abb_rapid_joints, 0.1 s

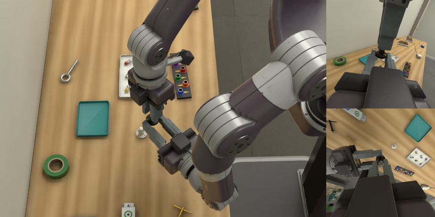R joints -40 40 19 72 0 48 -2, 430 126 1072, 0 1 -100, 67 -75 -1, 18. L joints 27 50 55 85 -79 -91 -9, 428 131 1029, 61 -79 -1, -79 -61 0, 28. Torso joints 852. Camera 402 792 2088, 0 -55 -83, -100 2 -2
T_ROB_R: MoveAbsJ [-40.2,39.7,19.4,72.3,0.5,48.0,-1.9], vmax, fine, tool0;
T_ROB_R: g_MoveTo 17.7;
T_ROB_L: MoveAbsJ [27.1,49.7,54.6,84.7,-79.5,-91.0,-8.9], vmax, fine, tool0;
T_ROB_L: g_MoveTo 28.4;
Set_torso [851.9];

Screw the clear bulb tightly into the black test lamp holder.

T_ROB_R: MoveAbsJ [-40.1,40.0,19.2,71.8,0.7,48.6,-28.6], vmax, fine, tool0;
T_ROB_L: g_MoveTo 0.0;
